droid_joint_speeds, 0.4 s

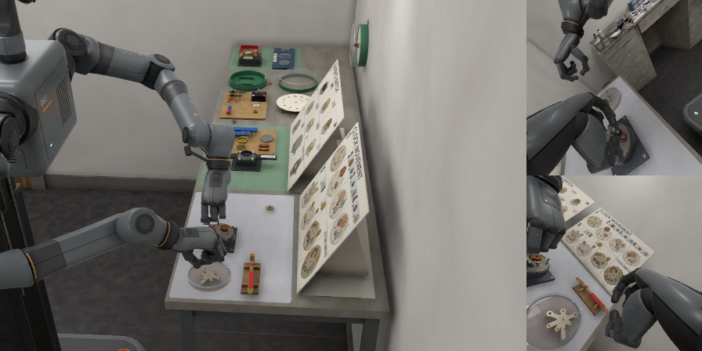R joints -4 57 -29 126 10 -39 43, 520 -212 113, 30 9 -95, 91 29 31, 3, tips 17 32 107, 25 60 109, 6 44 74, -13 40 66. L joints 48 47 -65 106 80 -54 -32, 492 14 67, 2 4 -100, 2 100 4, 5, tips 17 -31 108, 25 -62 109, 6 -44 75, -13 -40 67. Torso joints 762. Base. Camera 684 -1330 1092, -3 84 -55, 100 5 1

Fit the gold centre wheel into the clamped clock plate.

[0.00, 0.00, 0.00, 0.00, 0.00, 0.00, 0.00, 0.97, 0.000, 0.000, 0.000, 0.000, 0.000, 0.000, 0.000, 0.000, 0.000, 0.000, 0.000, 0.000, -0.20, 0.20, 0.09, 0.11, -0.35, 0.34, 0.24, 0.79, 0.000, 0.025, 0.003, 0.003, -0.022, 0.000, 0.000, 0.000, 0.000, 0.000, 0.000, 0.000, 0.000, 0.000, 0.000, 0.000]
